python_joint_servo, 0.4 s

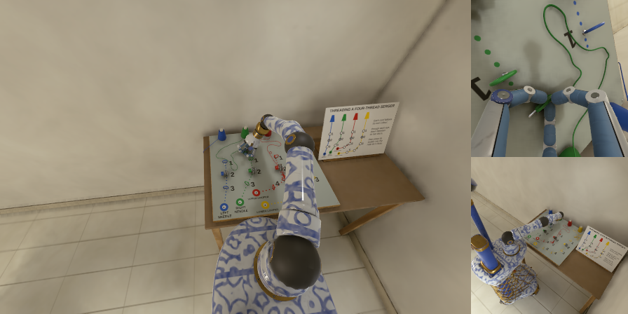R joints 24 80 37 50 -11 63 -42, 663 21 786, -4 47 -88, 82 51 24, 9, tips 0 -13 132, 10 6 131, -11 7 133. Torso joints 551. Base. Head -6 51. Camera 16 142 1569, 62 -7 -78, -11 -99 0
arm.servo_j([0.418, 1.394, 0.652, 0.876, -0.191, 1.095, -0.740])
arm.gripper.move(0.009)
arm.move_thumb(0.000, -0.013, 0.132)
arm.move_index(0.010, 0.006, 0.131)
arm.move_middle(-0.011, 0.007, 0.133)
torso.move(0.551)
base.move(0.000, 0.000, 0.000)
head.move(-0.113, 0.897)

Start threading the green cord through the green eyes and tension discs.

arm.servo_j([0.423, 1.363, 0.655, 0.895, -0.185, 1.106, -0.730])
arm.gripper.move(0.007)
arm.move_thumb(0.000, -0.012, 0.132)
arm.move_middle(-0.010, 0.005, 0.132)
head.move(-0.111, 0.897)
